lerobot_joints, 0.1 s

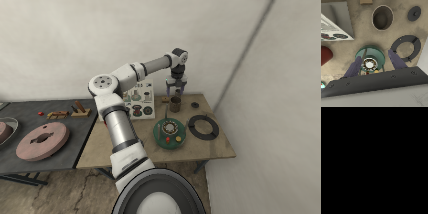R joints -34 105 88 89 75 92 112, 777 -112 245, 0 0 -100, 21 -98 0, 76. Torso joints 674. Base. Camera 251 -3 667, 70 -3 -71, -4 -100 0
{"j1.pos": -34.1, "j2.pos": 104.6, "j3.pos": 87.9, "j4.pos": 89.4, "j5.pos": 75.3, "j6.pos": 92.4, "j7.pos": 112.2, "grip.pos": 69, "t1.pos": 673.6, "forward.pos": 0.0, "left.pos": 0.0, "turn_left.pos": 0.0}

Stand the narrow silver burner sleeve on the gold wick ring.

{"j1.pos": -30.4, "j2.pos": 103.8, "j3.pos": 89.4, "j4.pos": 82.8, "j5.pos": 76.7, "j6.pos": 92.4, "j7.pos": 115.1, "grip.pos": 69, "t1.pos": 673.6, "forward.pos": 0.0, "left.pos": 0.0, "turn_left.pos": 0.0}
